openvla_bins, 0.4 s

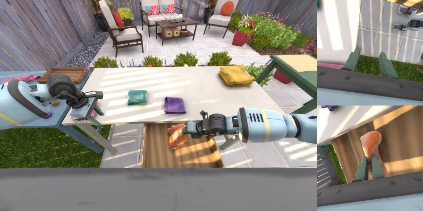R 136 152 609, -52 35 78, 85 32 42, 10. L -290 63 525, 17 61 77, -1 79 -62, 45. Base. Head 0 52. Camera 1362, 0 -62 -78

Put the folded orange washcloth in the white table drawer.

146 134 138 129 134 123 17 128 128 128 128 128 128 104 128 128 128 128 128
